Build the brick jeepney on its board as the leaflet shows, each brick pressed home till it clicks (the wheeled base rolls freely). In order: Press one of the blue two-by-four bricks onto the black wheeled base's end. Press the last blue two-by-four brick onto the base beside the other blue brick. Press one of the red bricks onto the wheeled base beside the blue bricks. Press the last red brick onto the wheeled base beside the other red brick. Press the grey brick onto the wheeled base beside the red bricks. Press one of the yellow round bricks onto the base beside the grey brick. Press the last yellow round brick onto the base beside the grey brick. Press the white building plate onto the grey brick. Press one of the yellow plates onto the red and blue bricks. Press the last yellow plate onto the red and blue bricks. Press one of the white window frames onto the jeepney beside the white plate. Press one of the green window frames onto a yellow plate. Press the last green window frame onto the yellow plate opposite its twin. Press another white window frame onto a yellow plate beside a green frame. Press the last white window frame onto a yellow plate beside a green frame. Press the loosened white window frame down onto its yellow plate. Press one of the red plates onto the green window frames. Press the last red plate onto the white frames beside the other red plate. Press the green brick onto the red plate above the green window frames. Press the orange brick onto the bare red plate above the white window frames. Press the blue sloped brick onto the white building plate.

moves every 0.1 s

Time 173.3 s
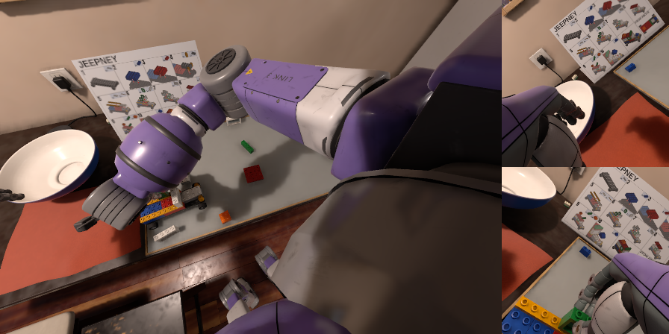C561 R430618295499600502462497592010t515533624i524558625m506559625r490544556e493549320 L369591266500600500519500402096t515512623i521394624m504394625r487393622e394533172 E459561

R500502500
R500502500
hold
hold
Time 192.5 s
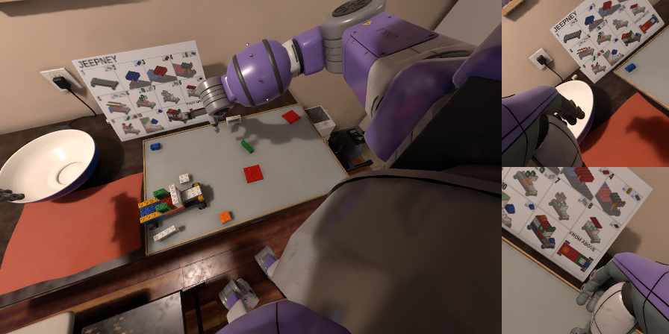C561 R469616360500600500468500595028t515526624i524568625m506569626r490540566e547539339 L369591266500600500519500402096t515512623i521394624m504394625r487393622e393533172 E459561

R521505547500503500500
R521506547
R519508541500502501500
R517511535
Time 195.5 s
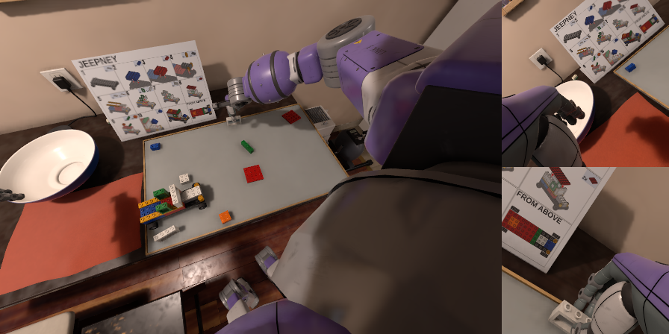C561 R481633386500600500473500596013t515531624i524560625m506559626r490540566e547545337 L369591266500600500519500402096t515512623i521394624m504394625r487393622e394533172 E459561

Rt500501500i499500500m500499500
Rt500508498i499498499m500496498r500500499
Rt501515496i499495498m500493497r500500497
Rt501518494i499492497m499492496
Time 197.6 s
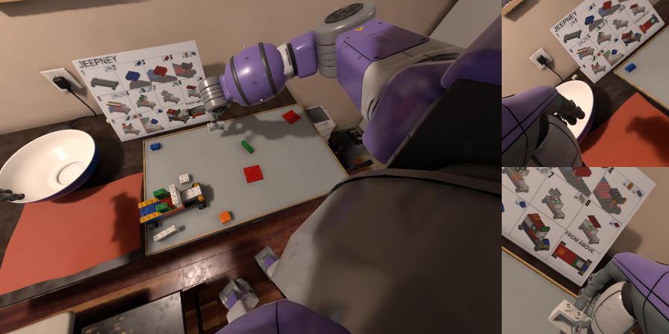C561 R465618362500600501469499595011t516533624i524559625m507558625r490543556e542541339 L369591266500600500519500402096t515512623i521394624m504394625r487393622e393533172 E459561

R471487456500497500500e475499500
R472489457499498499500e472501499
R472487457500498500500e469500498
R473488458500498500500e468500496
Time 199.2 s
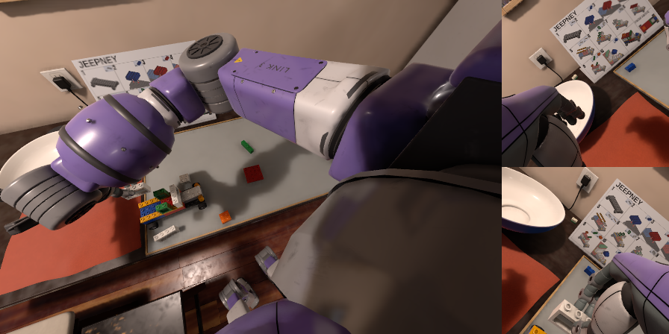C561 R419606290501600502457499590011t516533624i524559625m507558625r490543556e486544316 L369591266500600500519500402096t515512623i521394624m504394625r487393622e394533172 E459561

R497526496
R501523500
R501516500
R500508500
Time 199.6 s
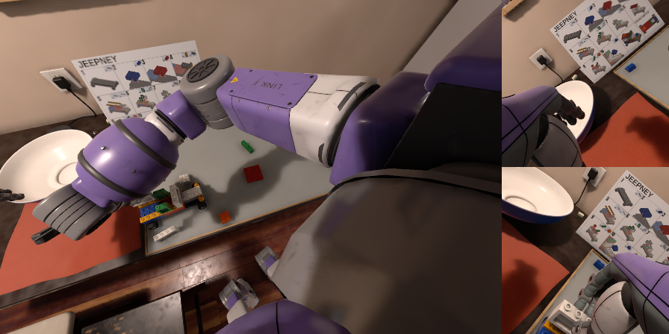C561 R418615289500600502457499590011t516533624i524559625m507558625r490543556e485550313 L369591266500600500519500402096t515512623i521394624m504394625r487393622e394533172 E459561

hold
hold
hold
hold
R501502501
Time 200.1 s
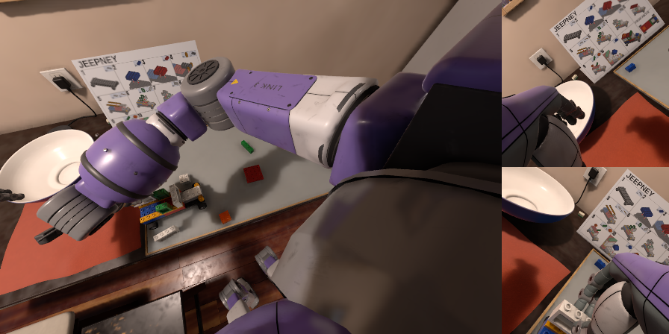C561 R418616289500600502457499590011t516533624i524559625m507558625r490543556e485550313 L369591266500600500519500402096t515512623i521394624m504394625r487393622e394533172 E459561

R502503502500499500500
R502504501
R501503501
hold
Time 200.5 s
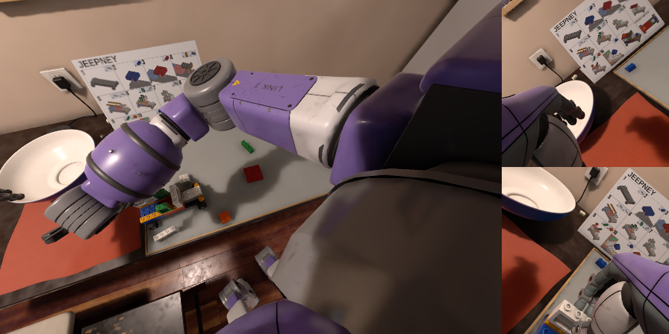C561 R419617290500600502456499590011t516533624i524559625m507558625r490543556e486551314 L369591266500600500519500402096t515512623i521394624m504394625r487393622e394533172 E459561

hold
R500500500
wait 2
R500501500
hold
R500502500
R500502500
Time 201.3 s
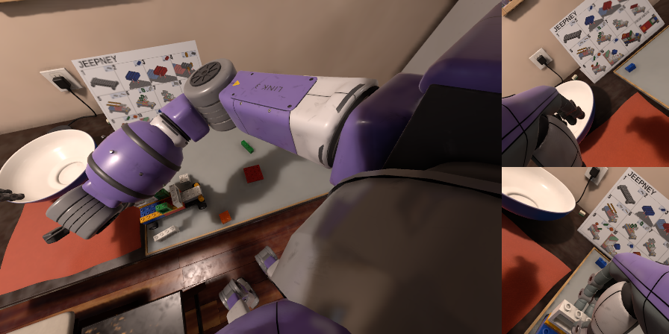C561 R419618290500600502456499590011t516533624i524559625m507558625r490543556e486551314 L369591266500600500519500402096t515512623i521394624m504394625r487393622e394533172 E459561

R500502500
R499501501
R500500499e499496500
R501501497t500516495
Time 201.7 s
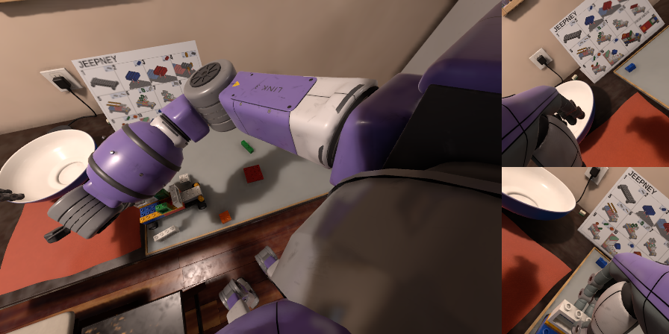C561 R419618290500600502456499590011t516533624i524559625m507558625r490543556e486551313 L369591266500600500519500402096t515512623i521394624m504394625r487393622e394533172 E459561

R501501499
R500501501
R499501501
R500502500
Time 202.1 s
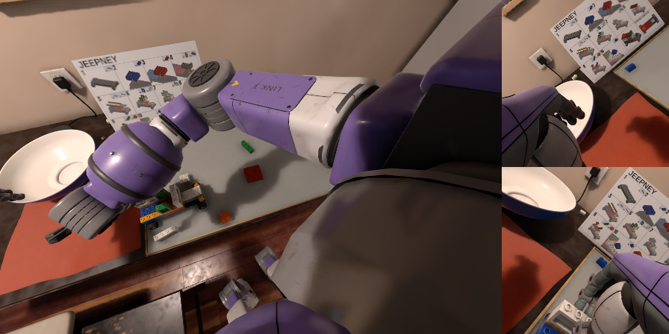C561 R419618290500600502456499590011t515533624i524559625m507558625r490543556e486551313 L369591266500600500519500402096t515512623i521394624m504394625r487393622e393533172 E459561

R500502500
hold
hold
hold
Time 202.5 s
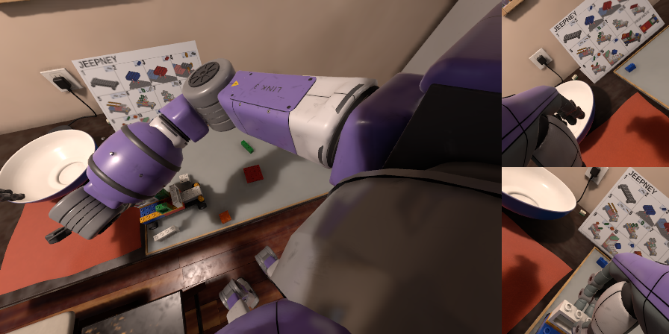C561 R419619290500600502456499590011t515533624i524559625m507558625r490543556e486551313 L369591266500600500519500402096t515512623i521394624m504394625r487393622e393533172 E459561

R500504500t502525490i498490496m499488494
R501506500t503529487i498487495m499486493
R501508500t503530487m499485493
R501510500
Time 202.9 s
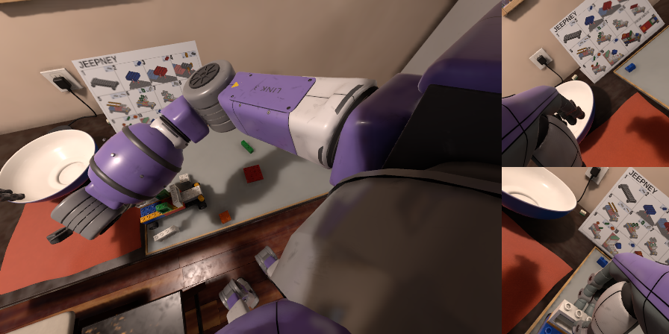C561 R419620290500600502456498590010t515534624i525558625m507558625r490543556e486551313 L369591266500600500519500402096t515512623i521394624m504394625r487393622e393533172 E459561

Ri497487495
hold
R501503501
R501500501
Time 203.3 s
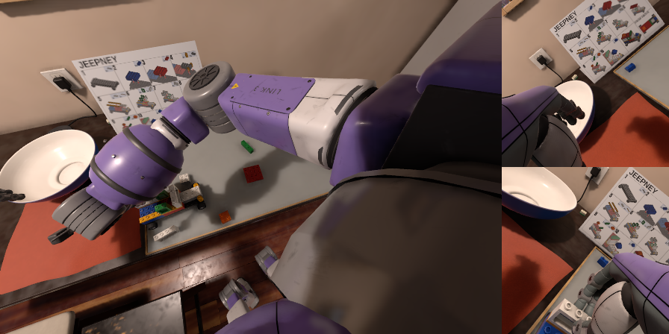C561 R419620290500600502456498590010t516533624i524558625m508558625r490543556e486552313 L369591266500600500519500402096t515512623i521394624m504394625r487393622e393533172 E459561

hold
hold
hold
hold
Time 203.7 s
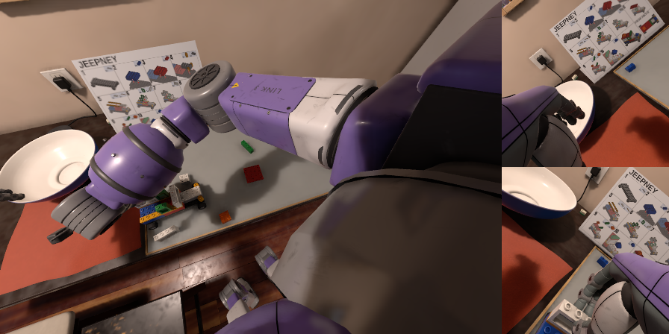C561 R419619290500600502456499590010t516533624i524558625m508558625r490543556e486551313 L369591266500600500519500402096t515512623i521394624m504394625r487393622e393533172 E459561

hold
R500500500t502523491i498490496m498488494
Rt501508498i499497499m499496498
Rt500499500i500501500m500501500
R500500500t500499500i500501500m500501500
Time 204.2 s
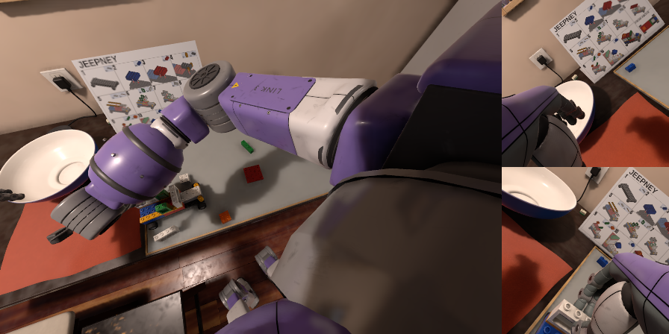C561 R419619290500600502456499590012t516532624i524559625m508559625r490543556e486551313 L369591266500600500519500402096t515512623i521394624m504394625r487393622e393533172 E459561

Rt500499500i500502500m500502500
Rt500498500i500502500m500502500
Rt499495500i500505500m500507500r500499502
Rt499493500i500506500m499508500r500499505
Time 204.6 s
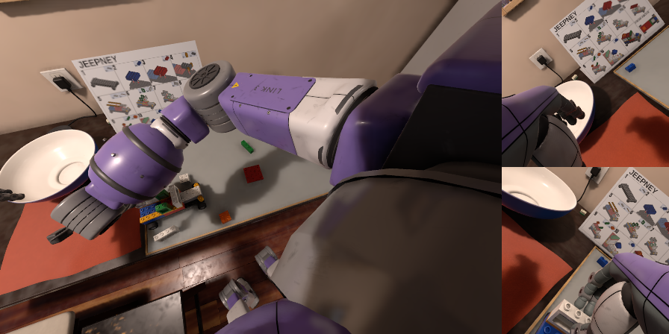C561 R419619290500600502456499590018t516529624i525563625m508562625r490542556e486551313 L369591266500600500519500402096t515512623i521394624m504394625r487393622e393533172 E459561

Rt499496500i499505500r500499505
Ri499503500m499503500r500499506
Rm499501500r500499505
Rm499500500r500499504 Lr500502500
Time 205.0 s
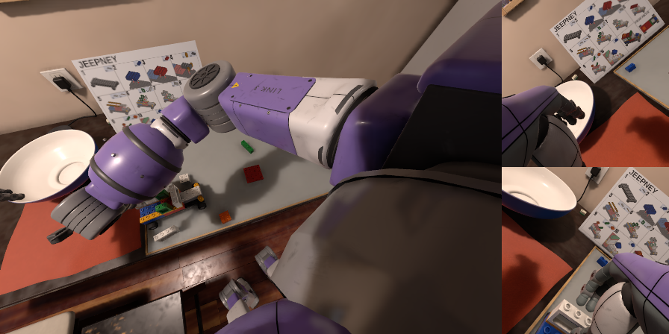C561 R419619290500600502456499590028t515525624i524568625m507569625r490541564e486551313 L369591266500600500519500402096t515512623i521394624m504394625r487393622e393533172 E459561

Li501500500m501500500r500520501
Rr500500501 Li502500500r501552487
Li502500500m502500500r502562457
Lr502541448
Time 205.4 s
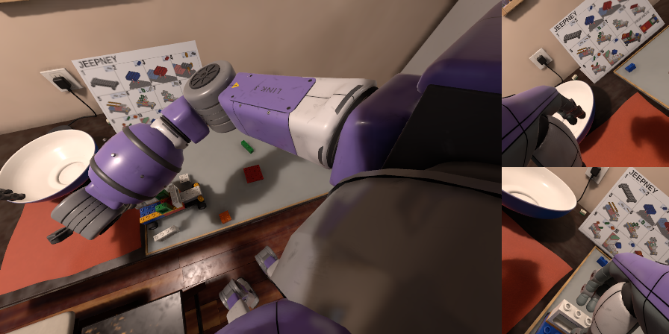C561 R419619290500600502456499590028t515525624i524568625m506568625r490540566e486551313 L369591266500600500519500402096t515512623i523394624m506394625r489456593e393533172 E459561

Lr502513462
Lr501501487
Lr500500495
R501498501 L502501500t500497501i501506501m500503500
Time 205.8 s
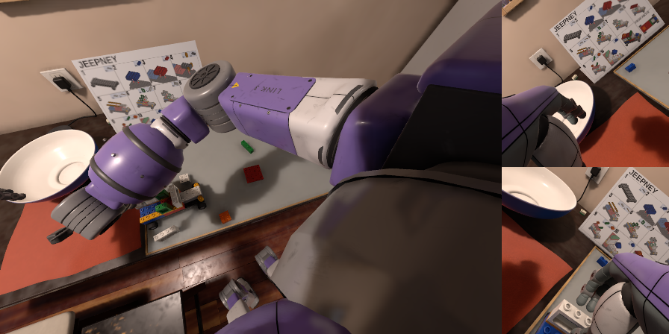C561 R419619290500600502456499590028t515525624i524568625m506568625r490540566e486551313 L369591266500600500519500402096t515512623i523394624m506394625r490460569e393533172 E459561

R504486505500499500500 L513505500500498500500t500492501i501511501m500508500
R509473511500497500500 L526511500500496500500t500488501i500514501m500512500
R518471522500493500500e523477529 L537515501500494500500t500488500i500512500m500512500
R528478533499490500500e537476536 L544519501500493500500t500489500i500511500m500512500
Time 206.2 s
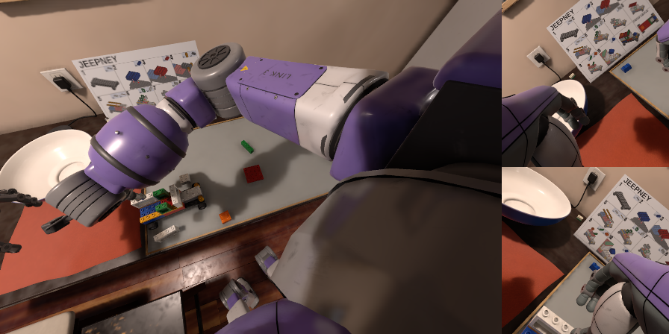C561 R423610295500600502451498587028t515525624i524568625m506568625r490540566e491546320 L379595266500600500525500403077t515500624i524410626m506406625r490460567e394534170 E459561

R534487540499489500500e548480537 L547520501500493500500t500488500i500511500m500512500
R536493543500488499500e554484534 L548520501500493500500t500486500i500512500m500512500
R537496543500487499500e558486529 L549520500500493500500t500488500i500512500m500512500
R535497542499487500500e560486522 L547519501500493500500t500490500i500511500m500512500
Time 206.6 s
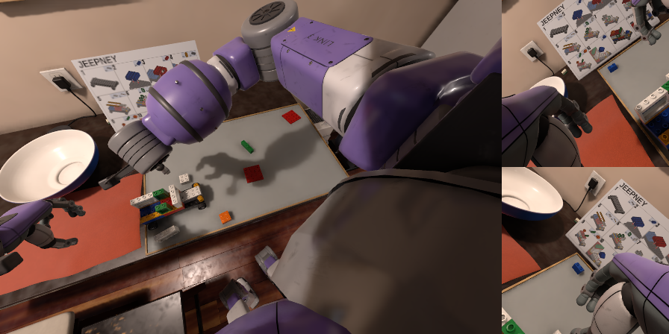C561 R438606312500600501436499577028t515525624i524568625m506568625r490540566e513538335 L399603266500600500535500406047t515485624i524425626m506421625r490460567e394538171 E459561

R536496543499487500500e563485517 L547521501500493500500t500491500i500506500m500511500
R537498543499488500500e562486511 L547522501500493500500t500493500i500504500m500505500
R537498543500488500500e560487505 L547523500500493500500t500497500m500503500
R536497543500488500500e556487500 L545522501500493500500t500501500
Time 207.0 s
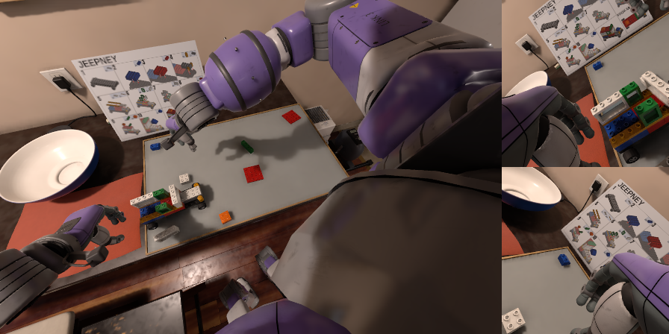C561 R453605330500600501423499564028t515525624i524568625m506568625r490540566e540532340 L419613267500600500544500410030t515476624i524432626m506431625r490460567e394548180 E459561

R536497543500487500500 L540522501500494500500t500495499i500503499m500504499r500499498
R535497543499487500500 L532521500500495500500t500498500i500500499m500501500r500500499
R536496543499488500500 L524518500500496500500i500499500
R535497542500488499500 L516517500r500500501
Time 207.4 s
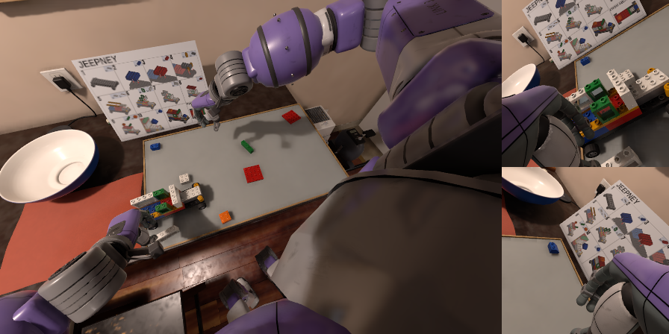C561 R469604349499600500413500549028t515525624i524568625m506568625r490540566e560528337 L433621267500600500551500414027t515474624i524433625m506433625r490460566e397561188 E459561

R532498538500488499500e522489493 L507510500m500499500
R529498534500490500500e516490494 L502504500
R522497527500492500500e513496495
R517498521500494500500e508500497 L500500500
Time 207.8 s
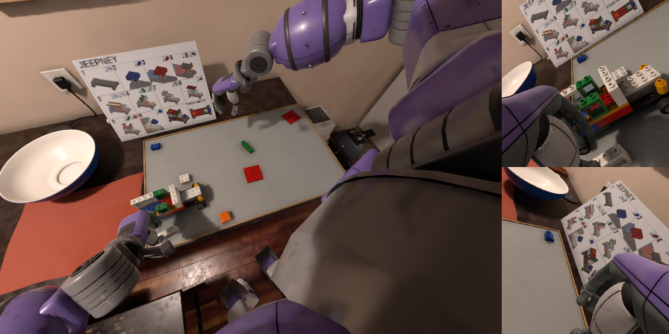C561 R481603363500600500406500535028t515525624i524568625m506568625r490540566e568524335 L435624267500600500552500414028t515475624i524432625m506432625r490460566e398563190 E459561

R509500511500496500500
R503499504
hold
hold
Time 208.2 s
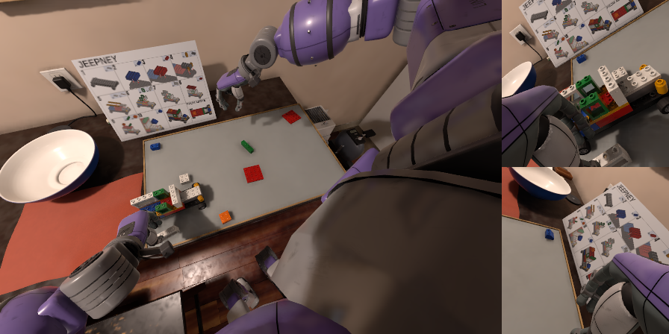C561 R483602366499600500405500532028t515525624i524568625m506568625r490540566e570524334 L435624267500600500552500414028t515475624i524432625m506432625r490460566e398563190 E459561

hold
hold
L500510500
L500520499500499499500
L500520499
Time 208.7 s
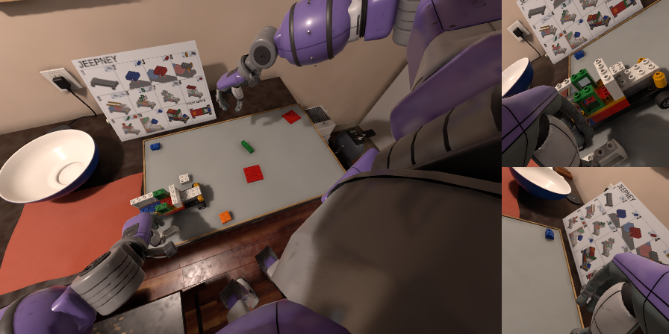C561 R483602366500600500405500532028t515525624i524568625m506568625r490540566e570524334 L435629267501600500552499415028t515475624i524432625m506432625r490460566e399564189 E459561

L500515500
L500510500
L501508500
hold
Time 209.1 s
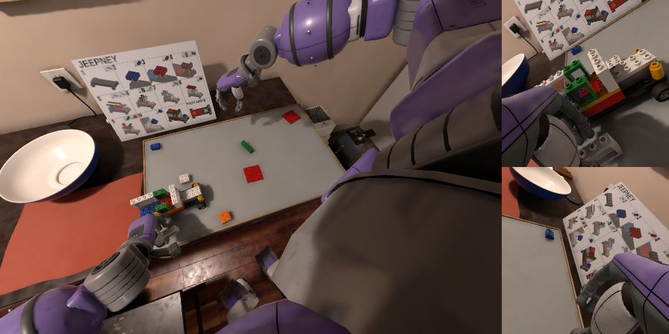C561 R483602366500600500405500532028t515525624i524568625m506568625r490540566e570524334 L436633267501600500552499415028t515475624i524432625m506432625r490460566e401567189 E459561

L500501500
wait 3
Lt500495500i500505500m500505500
hold
Lt500495500i500505500m500505500
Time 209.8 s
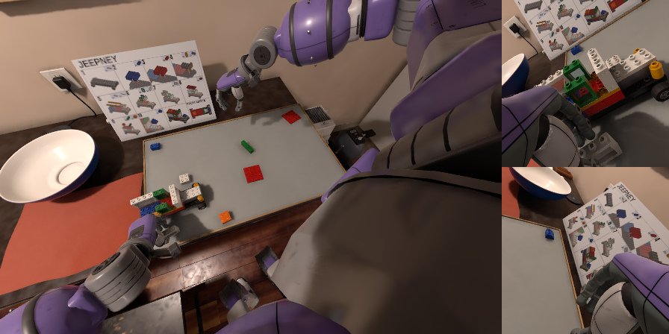C561 R483602366500600500405500532028t515525624i524568625m506568625r490540566e570524334 L436633267501600500552500415021t515471624i524435625m506435625r490460566e401567189 E459561

Lt500496500i500505500m500505500
Lt500496500i500505500m500505500
Lt500496500i500505500m500505500
Lt500499500i500502500m500501500
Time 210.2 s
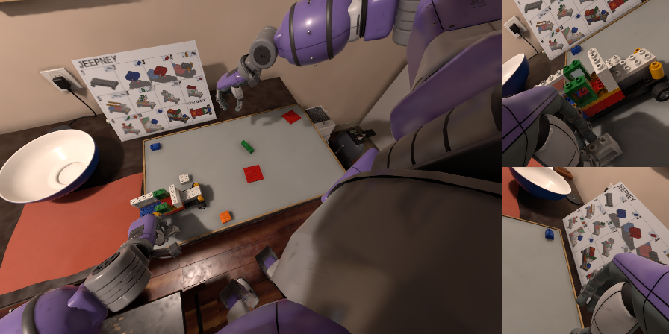C561 R483602366500600500405500532028t515525624i524568625m506568625r490540566e570524334 L436633267501600500552500415013t515468625i524440626m506440626r490460566e401567189 E459561

Lt500493498i499503499m500503499r500500499
Lt501486495i499506497m500505497r500500497
Lt502482494i498508497m500508496
L500497500r500500497e498496502
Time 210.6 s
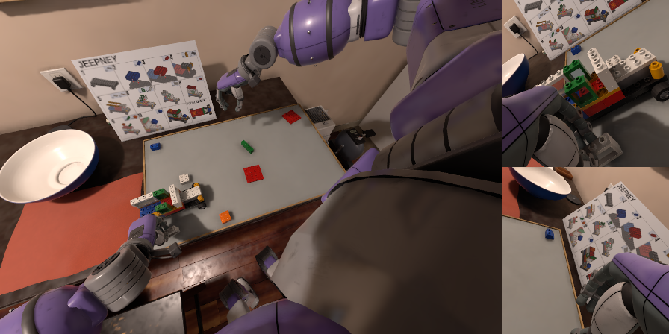C561 R483602366500600500405500532028t515525624i524568625m506568625r490540566e570524334 L436633267501600500552500415011t515466624i524441625m506440625r490460564e401567189 E459561

L500492500i498509497m499509496r500500497
L499485500
L500481500r500500497
L500482500
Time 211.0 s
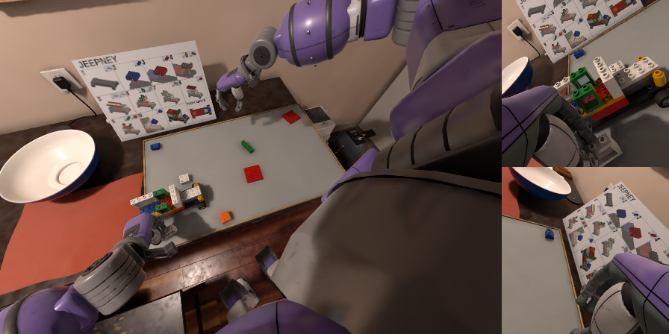C561 R483602366500600500405500532028t515525624i524568625m506568625r490540566e569524334 L435628267501600500552500415011t515466624i523441625m506441625r490460561e399564189 E459561

L500491500t501483494r500499497
hold
hold
L498487502500501500500r500499498
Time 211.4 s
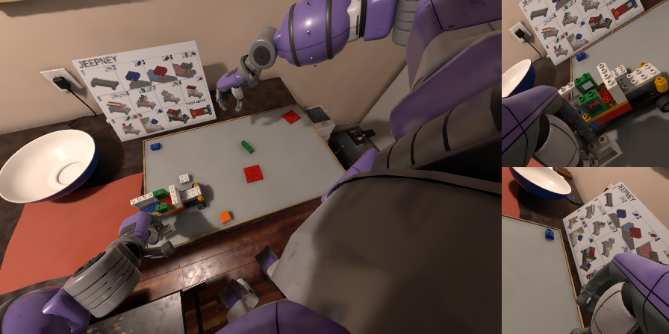C561 R483602366500600500405500532028t515525624i524568625m506568625r490540566e569524334 L435626267501600500552500415011t515466624i523441625m506441625r490459558e399563189 E459561

L495473505500502500500
L489464511500504500500e489478504
L484461516500506500500e487473505
L480460519500507500500e488472504
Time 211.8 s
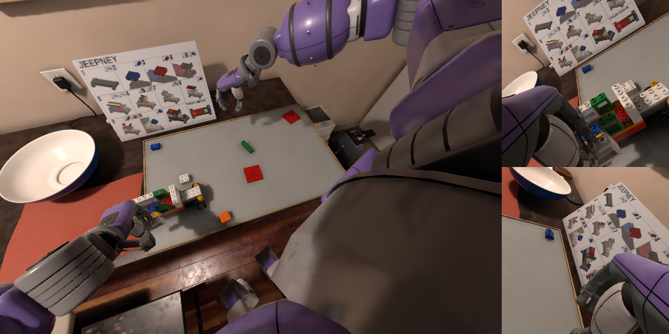C561 R483602366500600500405500532028t515525624i524568625m506568625r490540566e569524334 L431612271500600500547500412011t515466624i523441625m506441625r490458556e395555190 E459561

L480463519500507500500e491475503
L483485516500506500500
L488510511500504500500
L494525505
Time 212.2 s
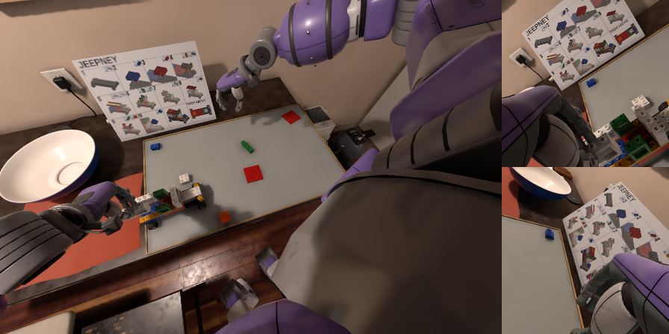C561 R483603366500600500405500532028t515525624i524568625m506568625r490540566e569524334 L424606278500600500540500408011t515466624i523441625m506441625r490458556e393550191 E459561

L498527502501501500500
L500524500
L500518499
L500510500
